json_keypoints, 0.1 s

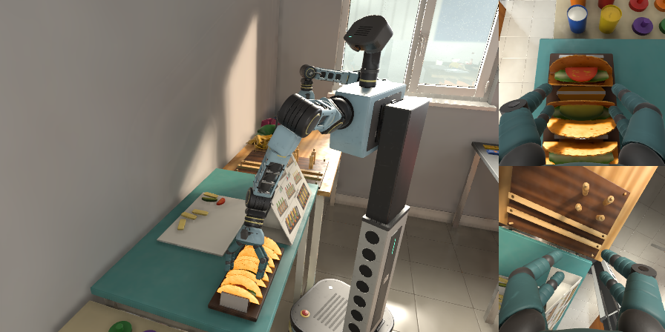R 454 -198 1147, 0 0 -100, -67 -74 0, 53, tips 19 -35 131, 19 35 131, -19 35 131, -19 -35 131. L 61 641 912, -22 49 -84, 91 41 0, 83, tips 19 50 131, 19 -50 131, -19 -50 131, -19 50 131. Base. Camera -494 1212 1629, 62 -66 -42, -72 -69 1
{"right": {"points": [454.4, -198.8, 1267.4, 478.9, -171.1, 1147.5, 429.7, -225.7, 1147.3], "thumb": [18.6, -35.0, 131.0], "index": [18.6, 34.7, 131.1], "middle": [-18.6, 34.6, 131.0], "ring": [-18.6, -35.1, 131.2]}, "left": {"points": [87.7, 581.8, 1013.0, 108.1, 662.0, 912.0, 13.9, 619.9, 912.3], "thumb": [18.6, 49.7, 131.4], "index": [18.6, -49.7, 131.3], "middle": [-18.6, -50.2, 131.1], "ring": [-18.6, 50.0, 130.7]}, "base": [0.0, 0.0, 0.000]}

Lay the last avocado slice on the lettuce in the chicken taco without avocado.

{"right": {"points": [454.3, -199.3, 1267.4, 478.8, -171.5, 1147.5, 429.5, -226.1, 1147.4], "thumb": [18.6, -35.3, 131.0], "index": [18.6, 34.6, 131.1], "middle": [-18.6, 34.5, 131.1], "ring": [-18.6, -35.4, 131.2]}, "left": {"points": [95.0, 580.5, 1063.2, 115.9, 660.4, 962.0, 21.3, 619.1, 962.5], "thumb": [18.6, 49.5, 131.3], "index": [18.6, -49.8, 131.2], "middle": [-18.6, -51.0, 131.0], "ring": [-18.6, 49.6, 130.7]}, "base": [-0.1, 0.2, 0.000]}
